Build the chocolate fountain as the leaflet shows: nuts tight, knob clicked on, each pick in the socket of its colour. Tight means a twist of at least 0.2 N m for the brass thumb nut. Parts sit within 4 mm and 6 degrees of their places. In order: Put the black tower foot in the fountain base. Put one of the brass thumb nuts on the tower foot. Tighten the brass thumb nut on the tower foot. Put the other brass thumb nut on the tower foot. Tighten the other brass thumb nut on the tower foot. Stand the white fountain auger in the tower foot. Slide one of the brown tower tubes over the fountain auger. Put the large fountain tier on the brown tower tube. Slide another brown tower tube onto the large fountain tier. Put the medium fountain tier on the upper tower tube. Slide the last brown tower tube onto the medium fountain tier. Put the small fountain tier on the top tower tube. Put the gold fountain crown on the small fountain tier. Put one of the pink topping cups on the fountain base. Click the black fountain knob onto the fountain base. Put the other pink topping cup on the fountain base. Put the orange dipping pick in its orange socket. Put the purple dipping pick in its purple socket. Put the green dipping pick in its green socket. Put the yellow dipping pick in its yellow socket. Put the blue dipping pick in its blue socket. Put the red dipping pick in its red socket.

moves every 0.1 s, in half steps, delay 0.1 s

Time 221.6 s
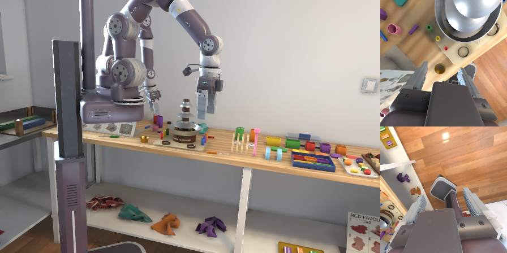C515 R517553491500600500464500407094e465455511 L454593659518597514539506408076e435467639

L448590489496516494500
L458586491496514494500
L468576491498512494500
L480562494498508496500
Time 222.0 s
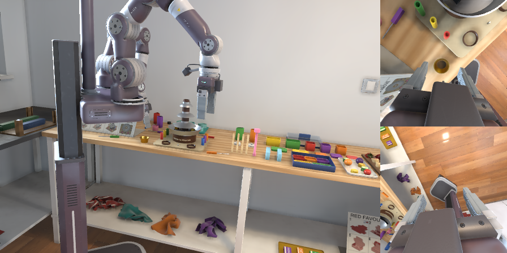C515 R517553491500600500464500407094e465455511 L445610657522597509530502404076e432485655

L488548496498506496500
L496530498
L498516500
L498506500
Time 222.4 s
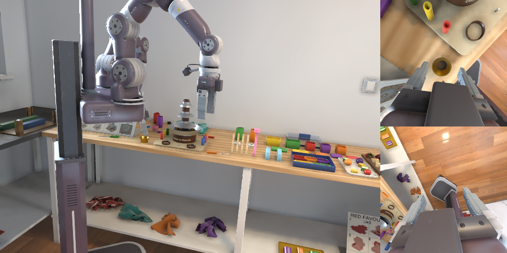C515 R517553491500600500464500407094e465455511 L442621656526596506525500403076e430497661

hold
hold
L500510504
L500522506502500502500
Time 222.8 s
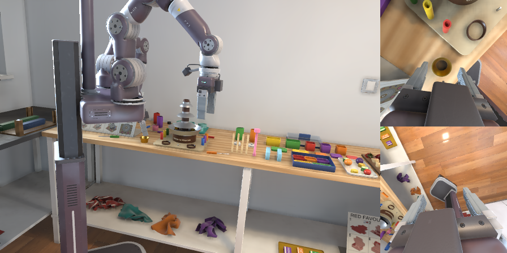C515 R517553491500600500464500407094e465455511 L442622656526596506525500403076e430498661

L498530504
L498532502
L498526500
L498518500
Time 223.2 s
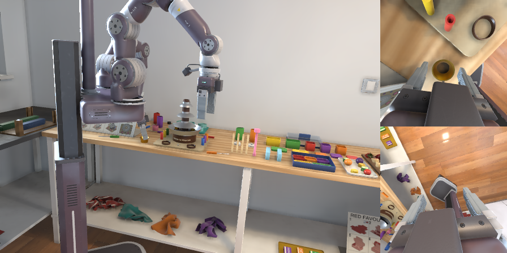C515 R517553491500600500464500407094e465455511 L442628657525597507525501403076e431504663

hold
hold
L500498498
L500500498500500500477
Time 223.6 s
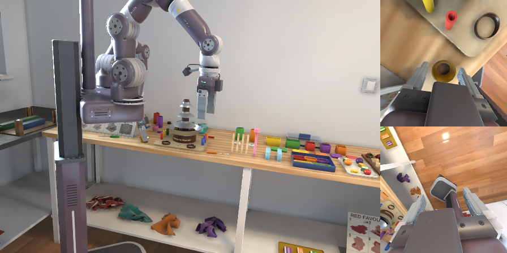C515 R517553491500600500464500407094e465455511 L442630657525597507525501403076e431506663

hold
hold
hold
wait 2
L498486500
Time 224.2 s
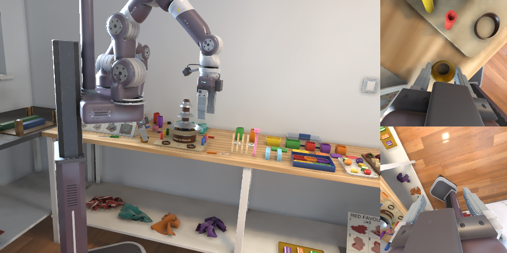C515 R517553491500600500464500407094e465455511 L442630657525597507525501403056e431506663

L500472500
L500450502502500504500
L502430502506500508500
L510410504510500512500
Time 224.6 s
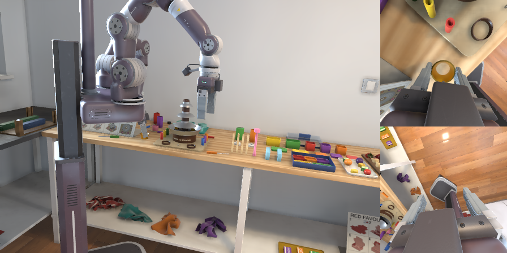C515 R517553491500600500464500407094e465455511 L442623658523597508525502403056e431500661

L520398506510500512500
L532394509508498510500
L540396511508496508500
L548398511
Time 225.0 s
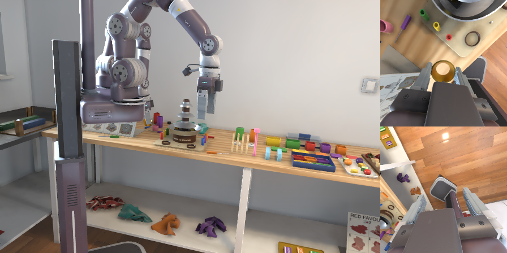C515 R517553490500600500464500407094e465455511 L447602659515598515525511404056e434479648

L552402509500498500500
L558404509496498496500
L566408512494498492500
L576412510490500490500
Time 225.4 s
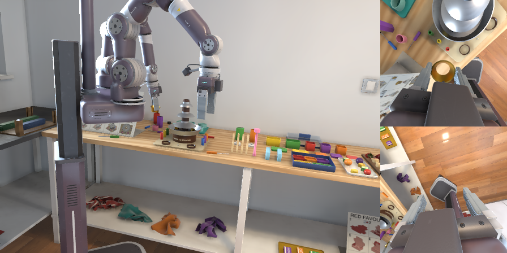C515 R517553490500600500464500407094e465455511 L456584661515598516527512404056e431463634

L582414510488504488500
L586420512488506488500
L590430514490504490500
L596440516494502494500
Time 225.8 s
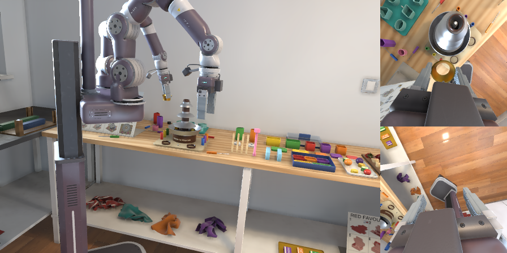C515 R517553490500600500464500407094e465455511 L475565663523597508526502403056e428457628

L598452518
L592472518
L580490518
L558506513
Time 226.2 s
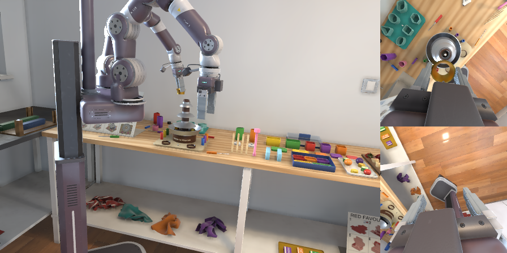C515 R517553491500600500464500407094e465455511 L494557667524597506525500403056e436459630

L536518509
L516520502
L502514500
L498506500
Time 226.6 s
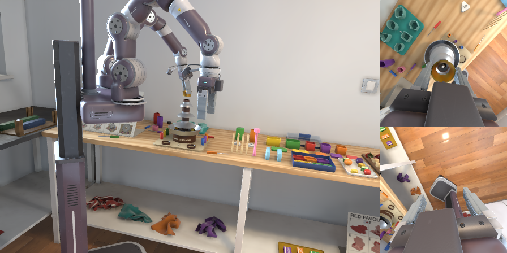C515 R517553491500600500464500407094e465455511 L501560669524597506525500403056e442463633

hold
hold
L496504498
L494508496
L496512496
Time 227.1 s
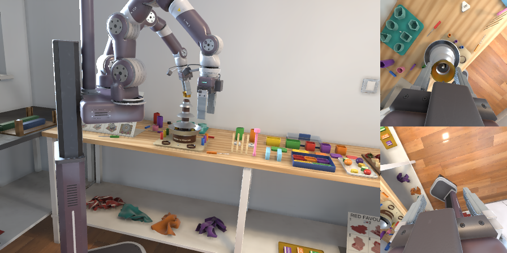C515 R517553491500600500464500407094e465455511 L501562669524597506525500403056e443464633

L496516496
L496518498
L496518500
L498518500
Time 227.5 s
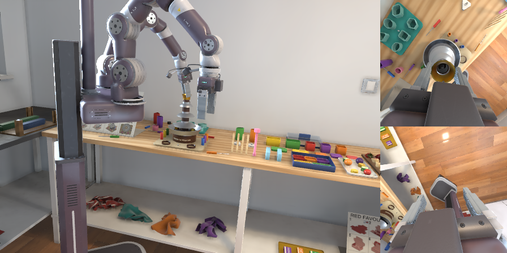C515 R517553491500600500464500407094e465455511 L501565668524597506525500403056e444465634

L498518500
L498510500
hold
hold
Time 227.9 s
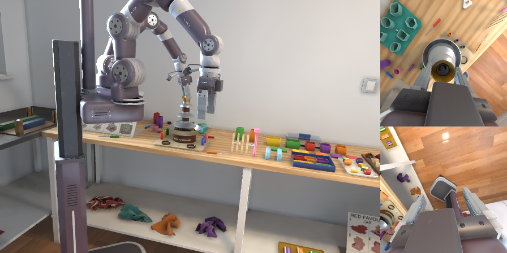C515 R517553491500600500464500407094e465455511 L501568668525597506525500403056e445467635

hold
L498502500500500500514
L498500500
hold
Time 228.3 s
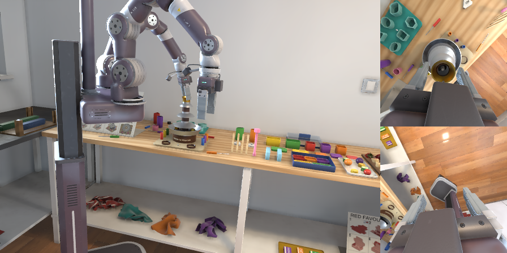C515 R517554490500600500464500407094e465455511 L501569668525597506525500403070e445467635

hold
hold
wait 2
L498488500
L496474500
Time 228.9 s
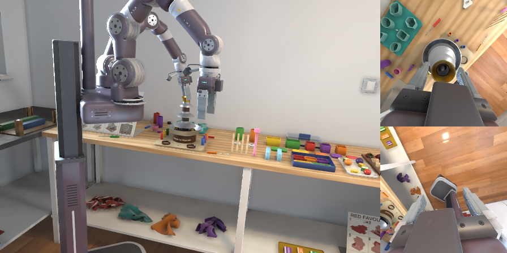C515 R517553491500600500464500407094e465455511 L501568668525597506525500403070e445467635

L490462500500498500500
L476460501498494502489
L448464505498486502500
L420472508496480502500
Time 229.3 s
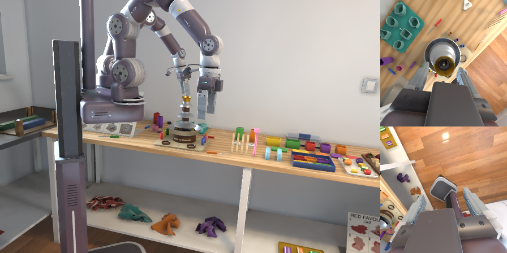C515 R517553490500600500464500407094e465455511 L498561669524597507528500404060e442463633

L398484512496476502500
L388494513496476504500
L384502513496474504500
L382508513496474504500
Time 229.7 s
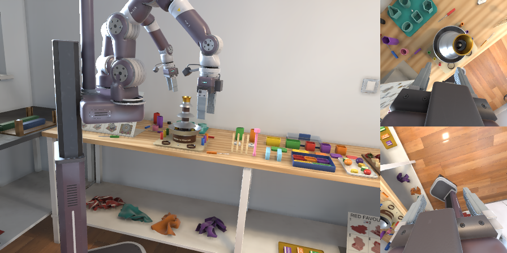C515 R517553490500600500464500407094e465455511 L480558671522597508542498409059e430457630

L384514513496474504500
L384518511496472504500
L384520513496472504500
L384522513496474504500
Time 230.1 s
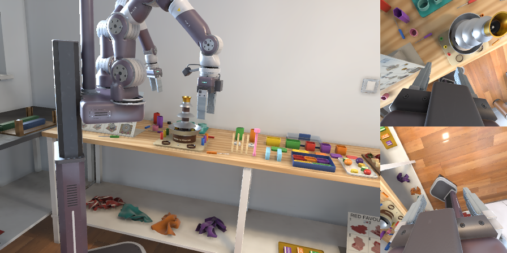C515 R517553491500600500464500407094e465455511 L453561674519598509561495421059e420454629

L384526513496474506500
L386528511496474506500
L386530511496474506500
L386532511496472504500
